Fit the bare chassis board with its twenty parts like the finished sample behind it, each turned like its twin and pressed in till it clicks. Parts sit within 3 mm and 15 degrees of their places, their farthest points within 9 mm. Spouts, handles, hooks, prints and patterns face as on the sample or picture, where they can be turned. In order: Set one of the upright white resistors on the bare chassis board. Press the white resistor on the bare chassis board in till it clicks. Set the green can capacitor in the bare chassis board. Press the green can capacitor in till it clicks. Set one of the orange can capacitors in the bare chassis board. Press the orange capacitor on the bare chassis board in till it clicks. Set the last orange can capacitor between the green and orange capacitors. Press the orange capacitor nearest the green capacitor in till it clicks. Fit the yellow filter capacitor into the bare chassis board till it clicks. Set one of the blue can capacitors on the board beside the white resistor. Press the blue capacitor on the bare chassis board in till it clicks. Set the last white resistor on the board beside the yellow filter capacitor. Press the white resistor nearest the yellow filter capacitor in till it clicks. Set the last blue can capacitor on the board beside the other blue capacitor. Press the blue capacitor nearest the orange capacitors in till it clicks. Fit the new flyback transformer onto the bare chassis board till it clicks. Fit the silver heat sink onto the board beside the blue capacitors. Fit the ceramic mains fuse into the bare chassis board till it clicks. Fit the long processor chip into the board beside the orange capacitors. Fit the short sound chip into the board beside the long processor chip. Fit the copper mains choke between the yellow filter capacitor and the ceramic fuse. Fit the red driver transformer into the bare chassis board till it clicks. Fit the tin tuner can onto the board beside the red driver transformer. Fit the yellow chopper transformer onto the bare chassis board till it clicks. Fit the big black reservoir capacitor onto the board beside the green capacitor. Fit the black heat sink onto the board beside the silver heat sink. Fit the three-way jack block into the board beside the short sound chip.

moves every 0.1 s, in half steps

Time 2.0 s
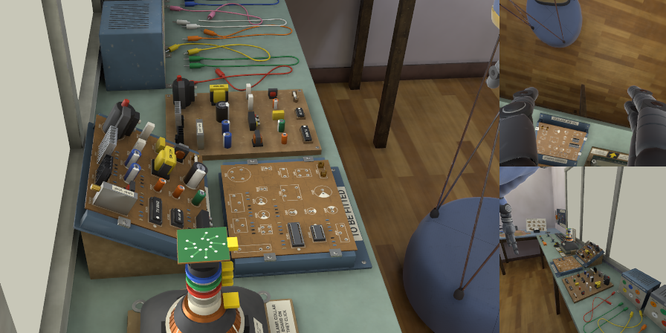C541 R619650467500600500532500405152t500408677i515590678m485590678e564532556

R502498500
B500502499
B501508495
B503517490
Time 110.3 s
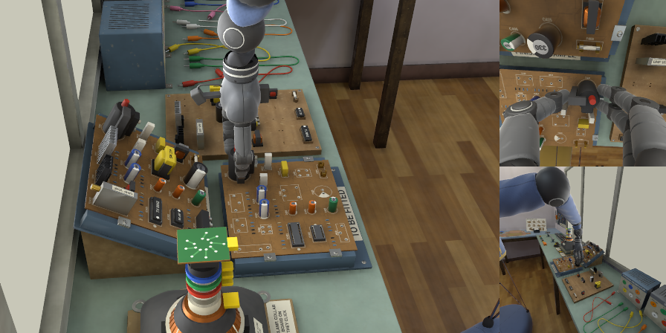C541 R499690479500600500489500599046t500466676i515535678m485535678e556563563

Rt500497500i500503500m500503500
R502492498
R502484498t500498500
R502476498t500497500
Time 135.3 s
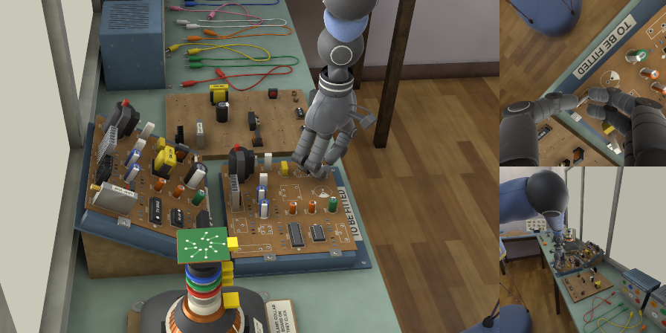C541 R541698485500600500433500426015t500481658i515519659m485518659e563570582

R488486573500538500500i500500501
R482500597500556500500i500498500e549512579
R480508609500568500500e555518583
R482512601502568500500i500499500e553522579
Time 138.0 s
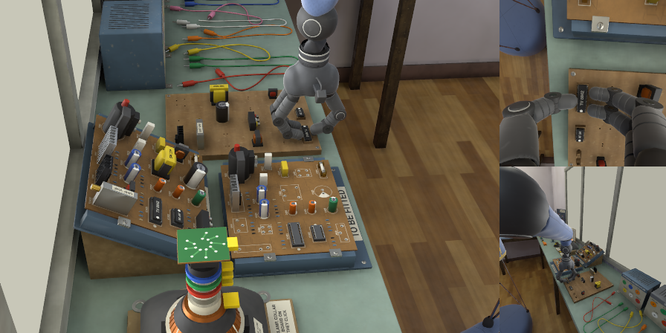C541 R534706520500600500401500489016t500480659i515519660m485519660e580579609

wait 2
R500496498t500505500i500495500m500496501
hold
Rt500504500i500495500m500495500
Rt500499500i500495500m500495500
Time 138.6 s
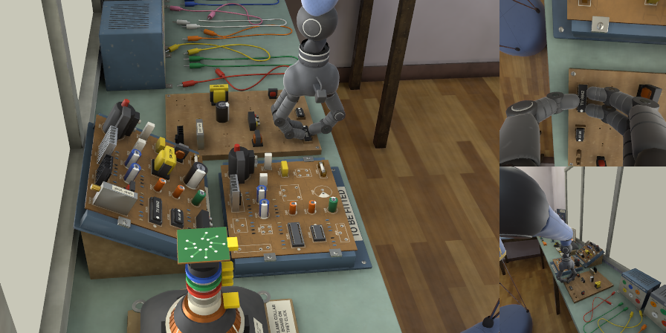C541 R534706520500600500401500489009t500483659i515515660m485515660e580579609

R500498498i500499500m500495500
Rt500502498m500499499
Rt500505497i500498498m500499498
Rt500507496i500496498m500497497
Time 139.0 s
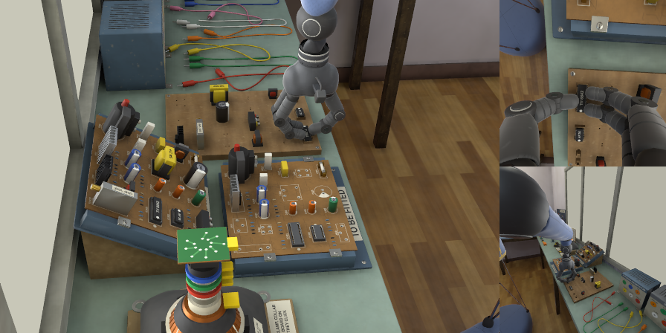C541 R534706520500600500401500489008t500482659i515514660m485513660e580579609

hold
Rt500507497i500495498m500495498
hold
hold
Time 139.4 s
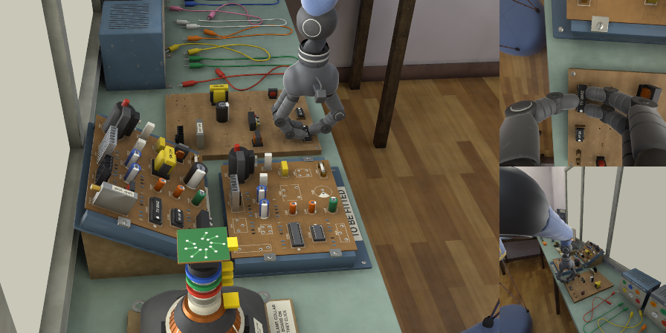C541 R534706520500600500401500489008t500483659i515514660m485514661e580579609

Rm500495497
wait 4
R500498500
hold
hold
R500480498
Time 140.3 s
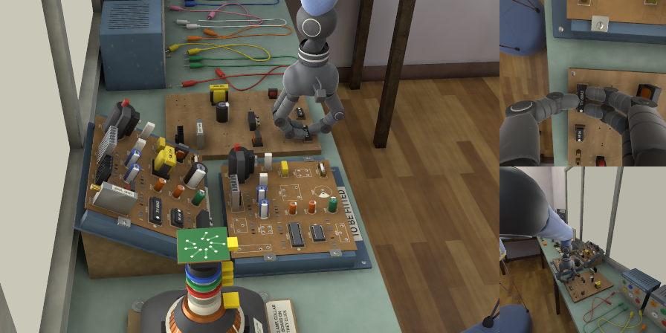C541 R534706521500600500401500489008t500483659i515514660m485514661e580579609

R500460494500496500500
R498450474500472500500e493464482
R497452452500448500500e480458465
R494466436500430500500
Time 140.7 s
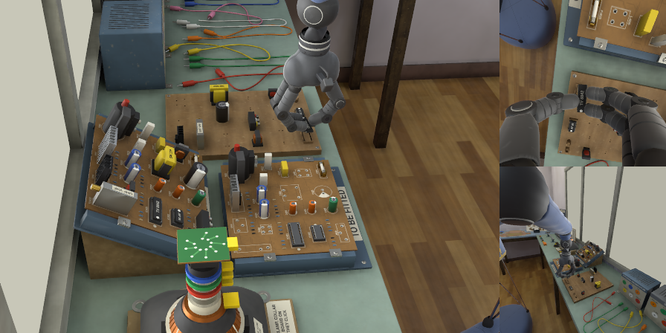C541 R533697515500600500405499469008t500483659i515514660m485514660e579571605

R494484430500420498500
R492492428500418500500e458484438
R492494426500418500500e460480438
R494492426500416500500e462484436
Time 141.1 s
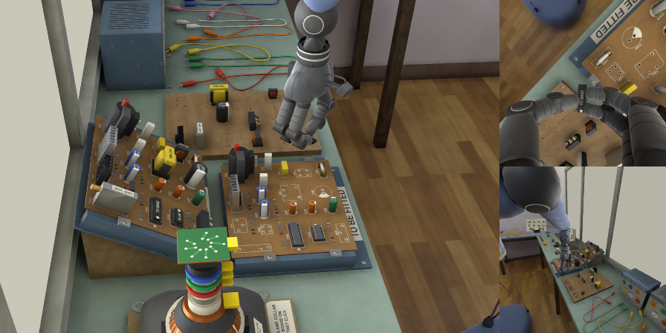C541 R531694500500600500441500419008t500483659i515514660m485514660e570567592

R494494428500416500500e466484440
R494494428500418500500e468484440
R494494428500418500500e470484438
R492494426498416500500e472486436
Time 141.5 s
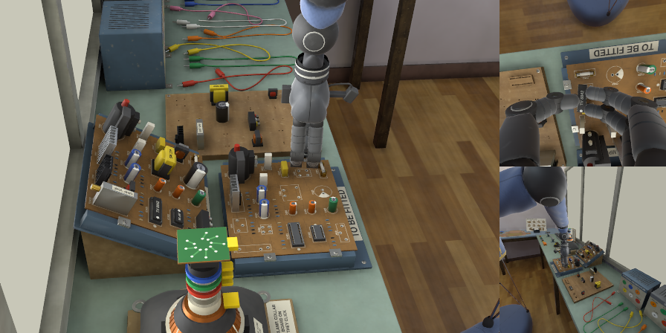C541 R530694484500600500502500400008t500483659i515514660m485514660e562562576

R492496426498416500500e474486433
R494496428500418502500e476484431
R494494428498418502500e480482431
R494492428498416500500
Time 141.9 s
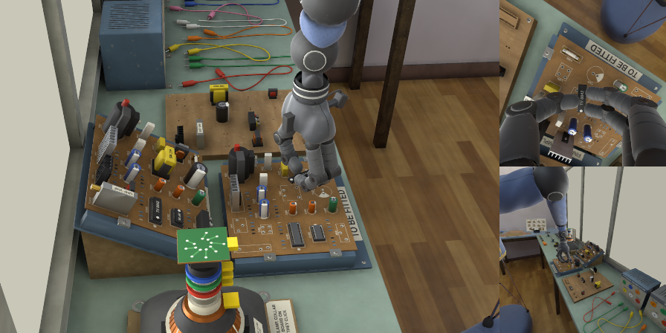C541 R528693468500600500561500421008t500483659i515514660m485514660e557557560

R492494428500416500500
R494496428500416500500e485480423
R492496426498418500500
R494500426498420502500
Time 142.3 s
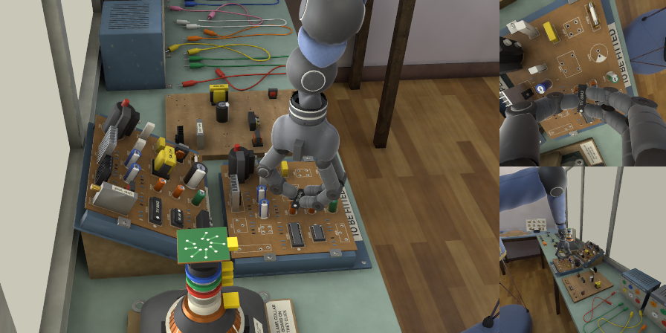C541 R526693452501600500597499474008t500483659i515514660m485514660e554553543

R494508432500428502500
R497520452500452500500
R498526474500478500500
R499518490e493512486
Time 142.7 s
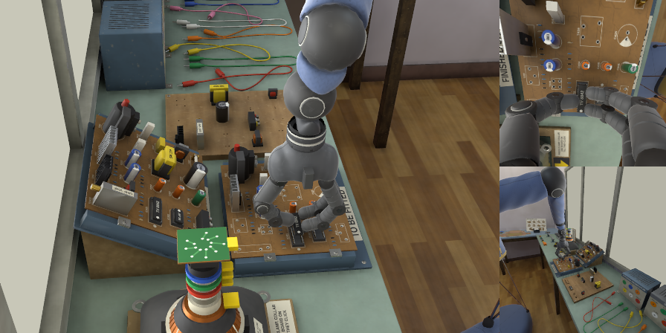C541 R525696442500600500599499511008t500483659i515514660m485514660e551553531

Re498502498
hold
hold
R502502498
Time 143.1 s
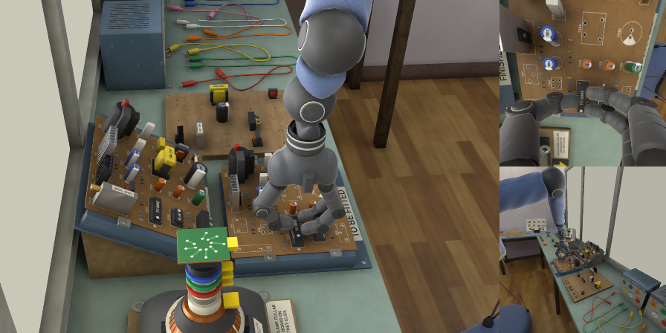C541 R525697441500600500599500512008t500483659i515514660m485514660e551553530

R502504498
R502506498
R502506498
R502504498
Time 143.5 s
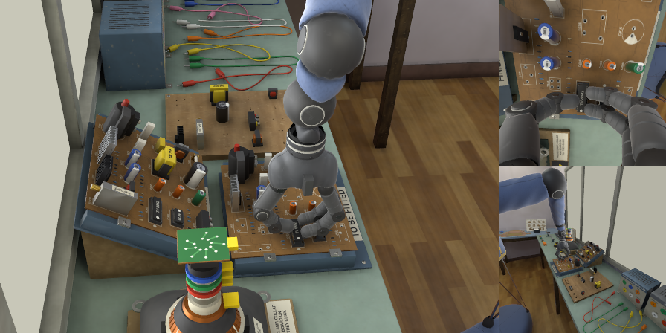C541 R525699441500600500599500512008t500483659i515514660m485514660e551555530

R502504500
hold
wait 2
Rt500511494i500491495m500491495
Rt500517489i500487492m500487492
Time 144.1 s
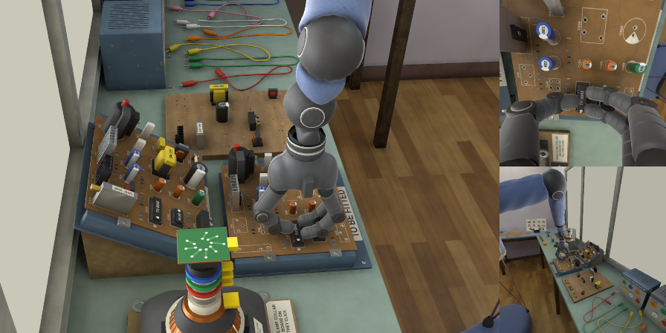C541 R525700441500600500599500512008t500483659i515514660m485514660e551555530

R500504498t500518489i500486492m500486492
R500512498t500519488i500485491m500485491
R500514500
R500518500t500518489
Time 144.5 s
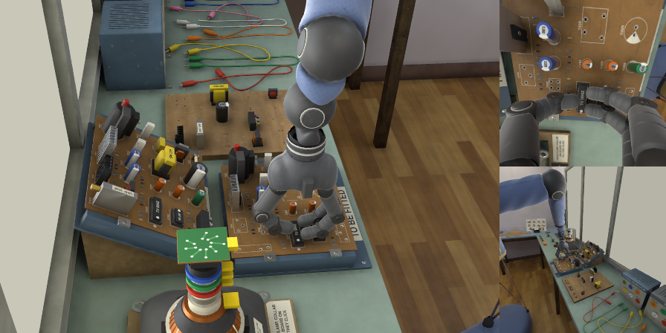C541 R525700441500600500599500512008t500483659i515514660m485514660e551556530

R502522500i500484492
R502522500
hold
hold
R502510500t500510495i500492496m500492496
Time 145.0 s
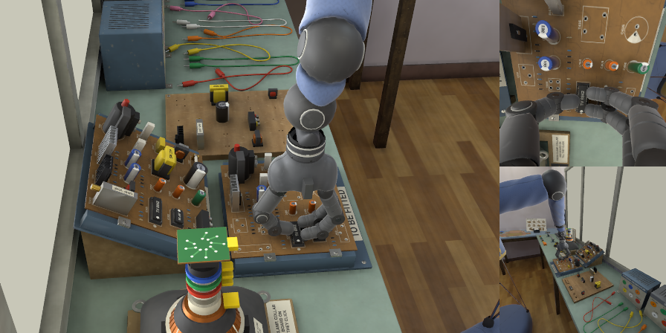C541 R525701441500600500599500512008t500483658i515514660m485514660e550556530

R502500500t500501500i500499500m500499500
R502498500t500498500i500501500m500501500
Rt500497500i500503500m500503500
hold
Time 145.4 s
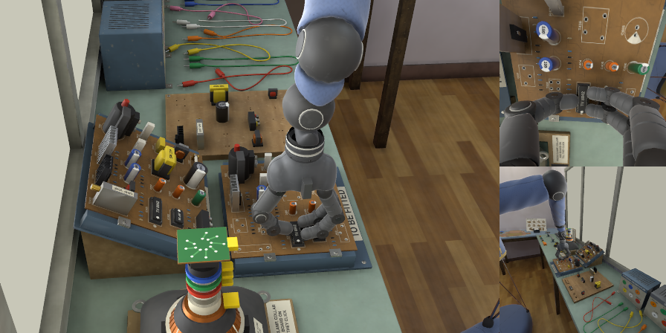C541 R525701441500600500599500512012t500481659i515516660m485516660e550556530

hold
R502492498
R500488498i500501500m500501500
R502484498
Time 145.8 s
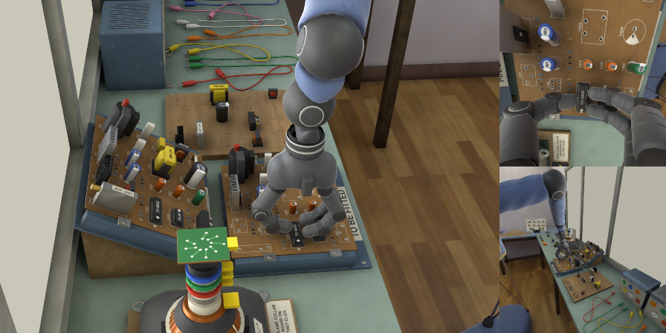C541 R525699441500600500599500512014t500481659i515518660m485517660e551555530

R502480498
R500474498e506484502
R500474498e506484502
R502484498e504490502
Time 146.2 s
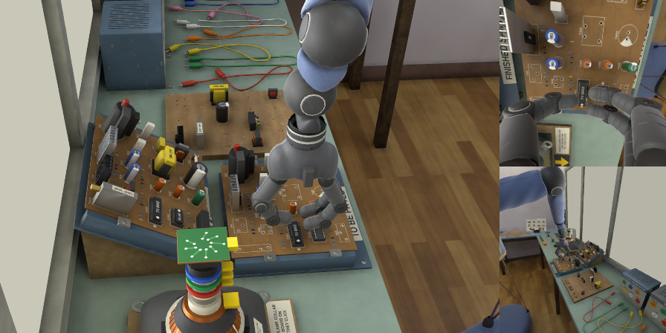C541 R525695441500600500599500512015t500480659i515518660m485518660e552551531

Re500502500
R502498498
hold
R502496500t500499500i500501500m500501500
R503490512
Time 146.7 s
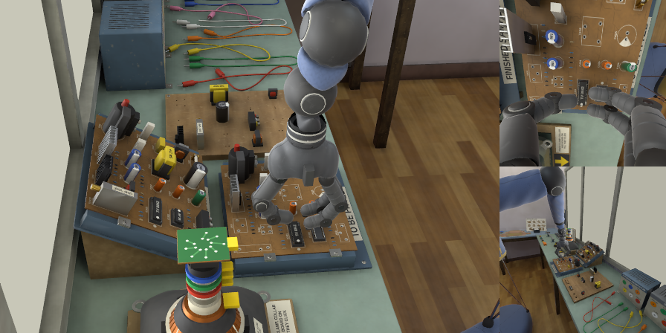C541 R525694441500600500599500512015t500480659i515518660m485518660e552551531

R504482530
R507486556
R509494578e516490571
R510498596e521492583
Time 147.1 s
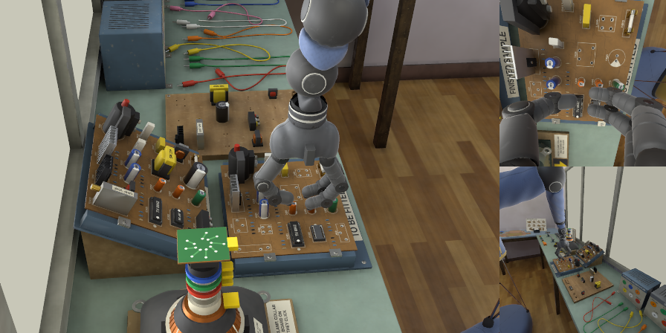C541 R526692451500600500599500512016t500480659i515519660m485519660e555548542

R510500608e525494593
R512502611e530496594
R512502611e534496594
R510502610e537498592
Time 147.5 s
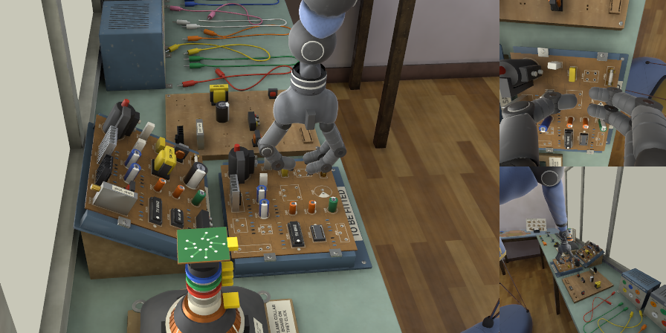C541 R528692475500600500599500512016t500480659i515519660m485519660e562546563

R510502610e541500590
R510502610e545498590
R510502612e547500585
R512502611e551500585
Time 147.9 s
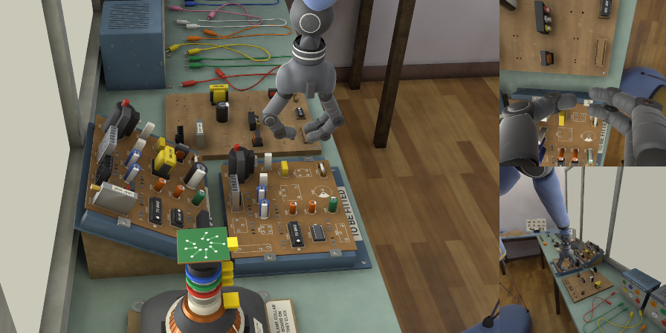C541 R530693504500600500599500512016t500480659i515519660m485519660e573546583

R510502612e553504581
R510502610e555506577
R510502606
R509512594e549540579
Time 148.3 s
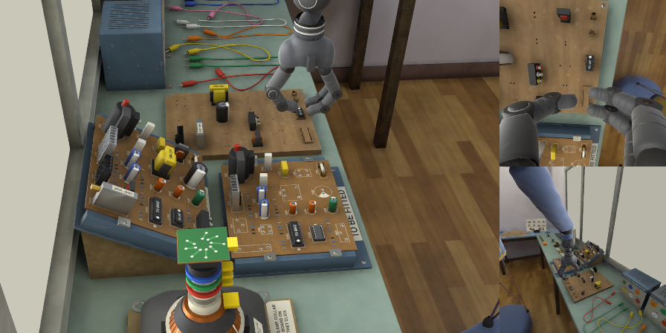C541 R531694526500600500599500512016t500480659i515519660m485519660e585546601

R508524576e537572578
R507534546e519580559
R503532518e506568536
R502518502e499540516
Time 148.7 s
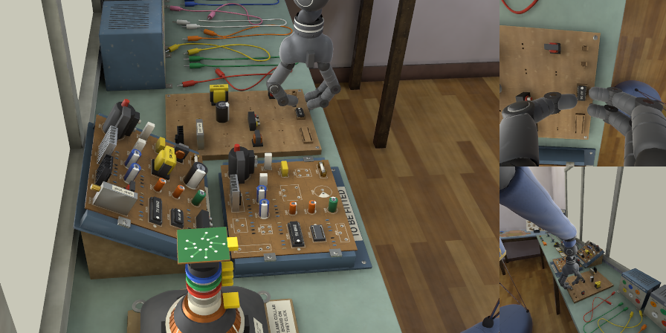C541 R533701540500600500599500512016t500480659i515519660m485519660e591561614

hold
hold
R502498498500500500500
hold
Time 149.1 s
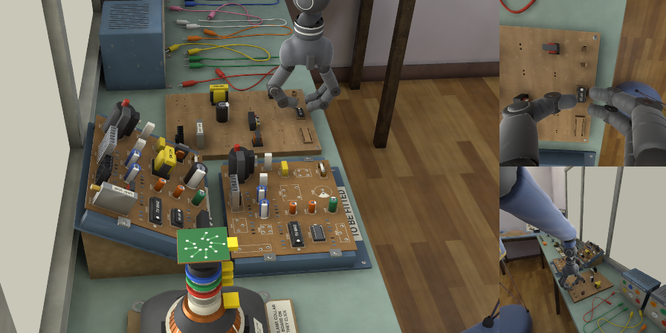C541 R533702540500600500599500512016t500480659i515519660m485519660e591562615

R500504498e500518506
R502508498e501528510
R502510498e501534512
R500510498e501534512
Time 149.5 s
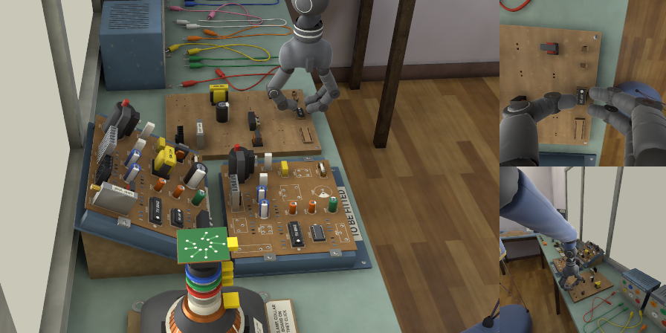C541 R533704541500600500599500512016t500480659i515519660m485519660e591567616

R502510498
R502504498
hold
hold
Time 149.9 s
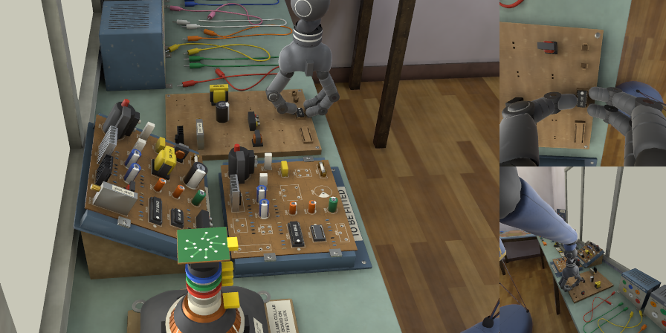C541 R533706540500600500599500512016t500480659i515519660m485519660e591569617

hold
Rt500505500i500495500m500495500
hold
Rt500505500i500495500m500495500
R502498498t500499500i500495500m500495500
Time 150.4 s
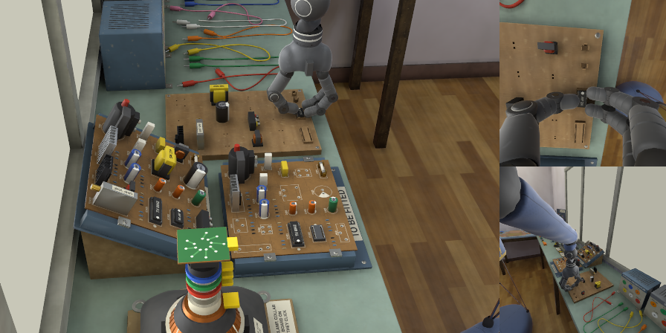C541 R533706540500600500599500512008t500483659i515514660m485514660e591569617

Rt500499500i500499500m500499500
Rt500502498i500499499m500498499
Rt500505497i500498498m500498498
Rt500506497i500497498m500497498
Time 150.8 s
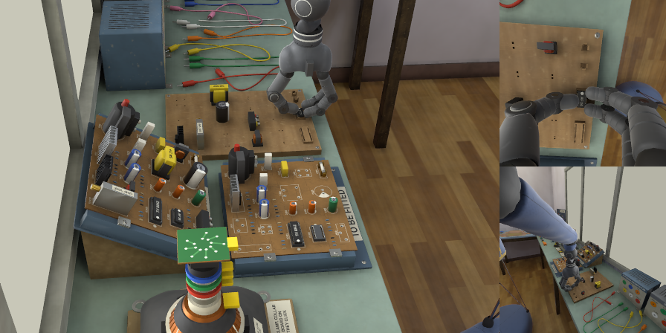C541 R533706540500600500599500512008t500483659i515513660m485513660e591569617

Ri500496498
Rt500507497i500495498m500495498
hold
hold
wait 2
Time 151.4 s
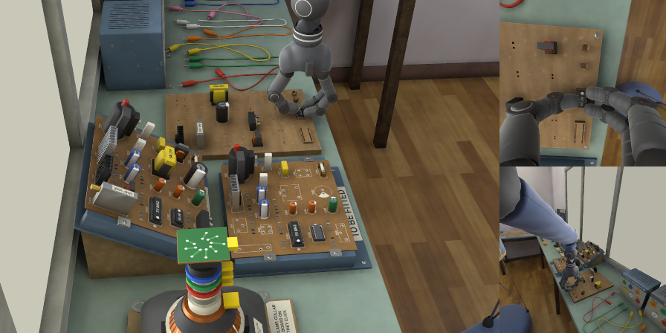C541 R533706540500600500599500512008t500483659i515514660m485514661e591569617

R502478498
R502458492
R502448466
R502450436e474472465
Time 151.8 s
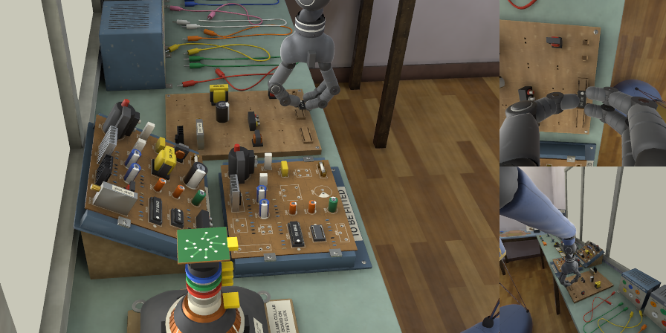C541 R533697536500600500599500512008t500483659i515514661m485514661e591566616

R501468408e453480447
R501484388e438492431
R503494382e433500424
R503494382e437502423
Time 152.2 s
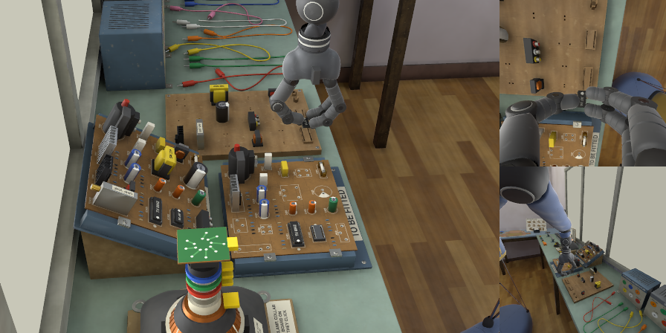C541 R533694512500600501599500512008t500483659i515514661m485514661e578562601

R503494382e439504419
R503494382e441504415
R503492380e445504413
R505494382e449508409
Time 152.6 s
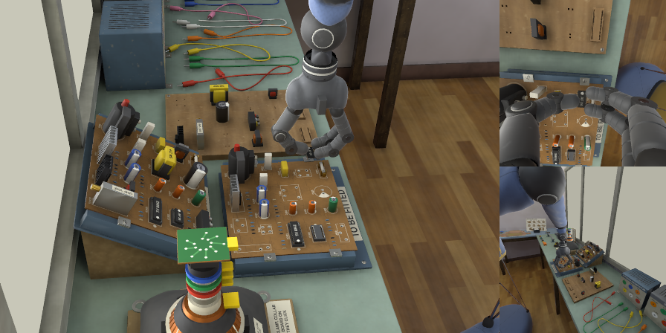C541 R534693485500600500599500512008t500483659i515514661m485514661e565562581

R503494382e453508409
R503494382e456508406
R503494382e460510402
R503496386e466510404
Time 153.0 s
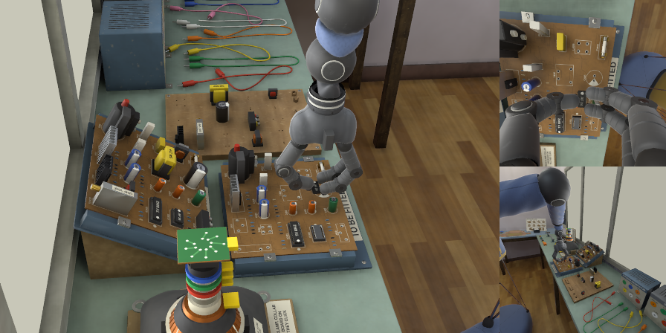C541 R534693459500600501599500512008t500483659i515514661m485514661e555562558

R504500394e471514412
R503508412e476520425
R503520444e483522451
R502528472
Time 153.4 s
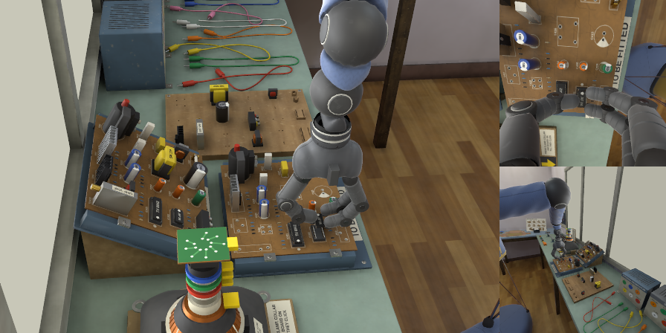C541 R535695444500600501599500512008t500483659i515514661m485514661e549565541

R501518488
hold
hold
hold
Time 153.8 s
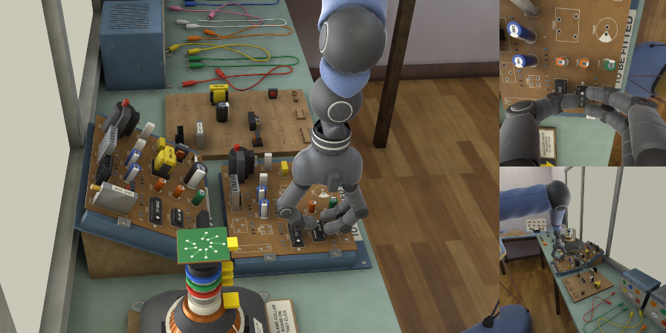C541 R535698442500600500599500512008t500483659i515514661m485514661e549567540

R502500500500498500500
R502504500
R502506498
R500506498
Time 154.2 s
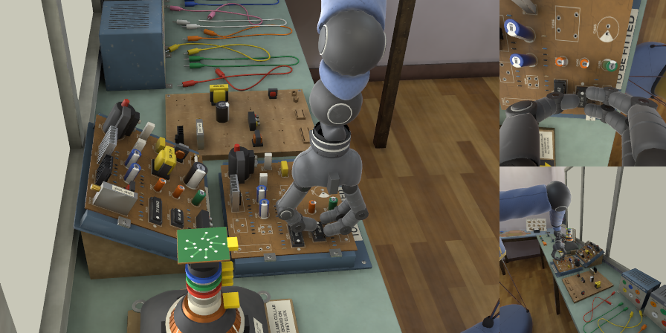C541 R535699442500600500599500513008t500483659i515514661m485514661e549568540

R500504498
R502502498
hold
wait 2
Rt500510494i500492496m500491495
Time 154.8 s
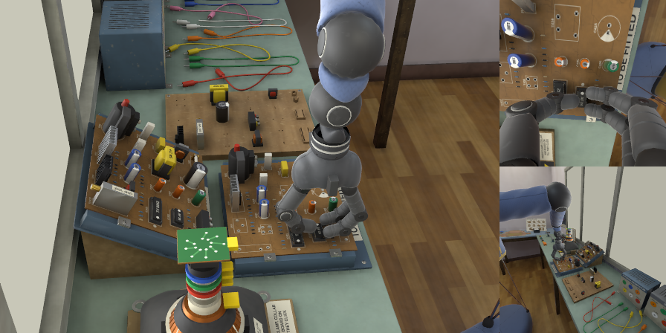C541 R535700442500600500599500513008t500483659i515514661m485514661e548568540

R500500498t500516490i500487493m500486492
R500506498t500518488i500486492m500485490
R502510498t500519488i500485492m500484490
R502516498
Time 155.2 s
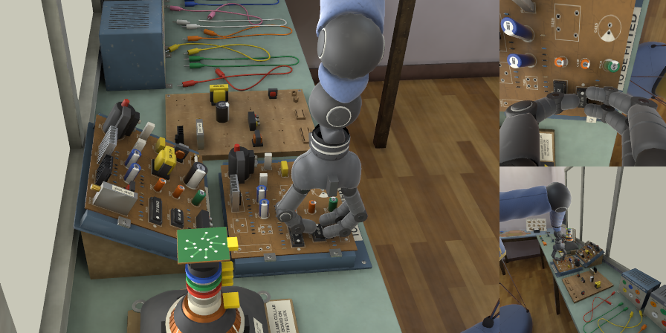C541 R535700442500600500599500513008t500483659i515514660m485514661e548569540

R500520498
R500522498i500484491m500484491
hold
R502522498
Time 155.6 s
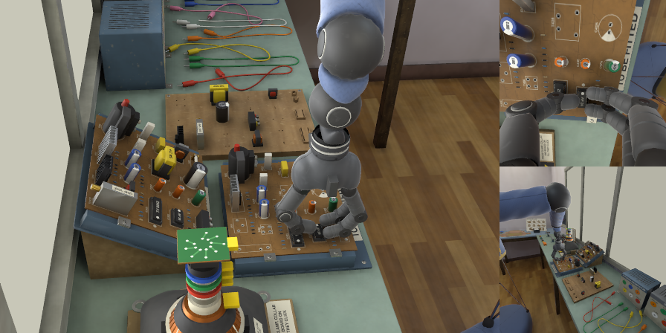C541 R534700442500600500599500513008t500483659i515514660m485514660e548569540

hold
hold
hold
R502508498t500510495i500491496m500491496
R502500498t500501500i500499500m500499500
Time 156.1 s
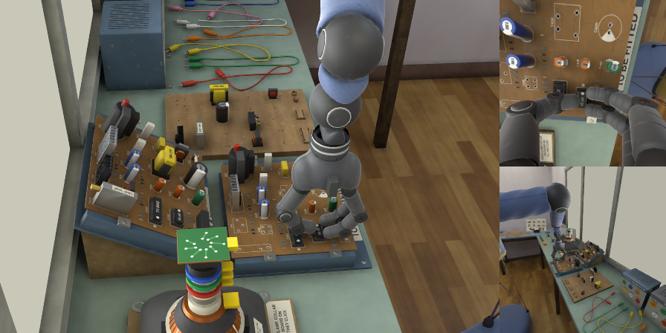C541 R535701442500600500599500513008t500483659i515514660m485514660e548569540

R500498498t500498500i500501500m500501500
Rt500497500i500503500m500503500
R502498498
R502496498t500497500
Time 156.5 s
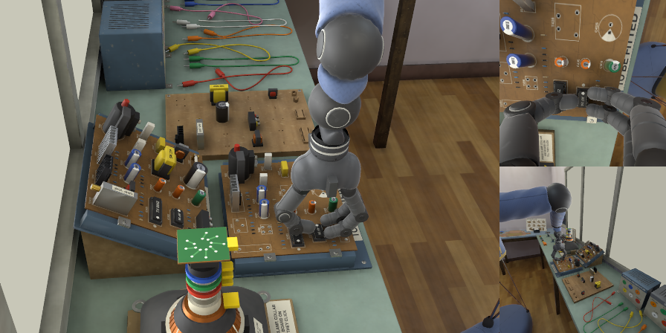C541 R534700442500600500599500513013t500481658i515517660m485517660e548569540

R502492498
R502486498m500501500
R502480498
R502474498t500501500i500501500
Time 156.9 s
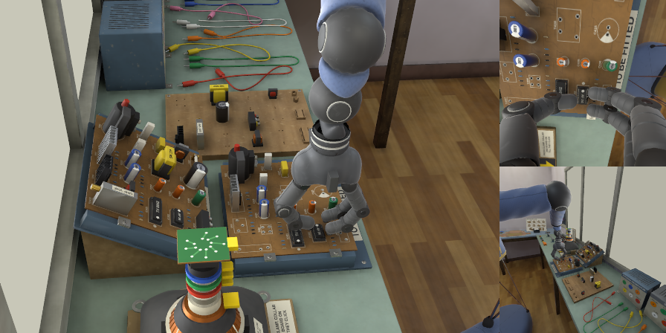C541 R534697442500600500599500513015t500480658i515517660m485518660e549568540

R502470498
R502468498
R502464498
R502464498e508474502
